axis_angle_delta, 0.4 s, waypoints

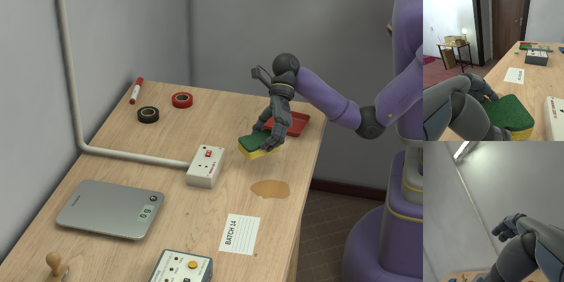R 418 69 439, 8 97 -24, 95 0 32, 83, tips 17 -11 104, 26 92 107, 7 92 107. L 517 484 83, 46 41 -79, 66 -75 0, 45, tips 17 -11 106, 26 -72 107, 7 -72 107. Camera 245 1902 1094, 22 -79 -58, -96 -27 -1

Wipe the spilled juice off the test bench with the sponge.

right position: 0.0 0.0 0.0
left position: -1.9 4.1 -2.1; rotation: 0.02 -0.01 -1.00 15.6; gripper: 3.0; thumb: 0.0 -0.4 0.0; index: 0.0 0.3 0.0; middle: 0.0 0.2 0.0
